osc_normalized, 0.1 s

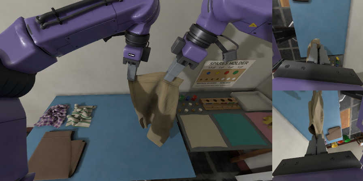R 410 -115 1348, 7 33 -94, -98 21 0, 7. L 439 16 1328, 3 14 -99, 98 -21 0, 9. Base. Head 0 45. Camera 131 -1 1555, 71 0 -71, 0 -100 0

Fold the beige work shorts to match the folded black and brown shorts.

[0.000, 0.000, 0.000, 0.000, 0.000, 0.000, 0.91, 0.000, 0.000, 0.000, 0.000, 0.000, 0.000, 0.89, 0.000, 0.000, 0.035, 0.000, 0.000]
